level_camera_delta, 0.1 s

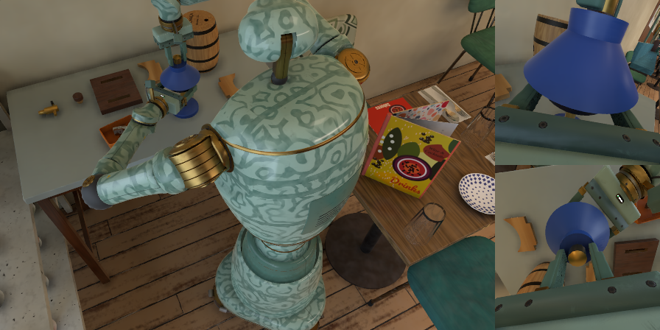R -210 808 1009, 0 100 0, -85 0 -53, 36. L -210 912 1009, 45 8 89, 89 0 -45, 90. Base. Camera 1850, 1 81 59, 100 -2 0

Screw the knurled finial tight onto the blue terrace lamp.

R500500500500500500464 L500500499500500500490 B500500500
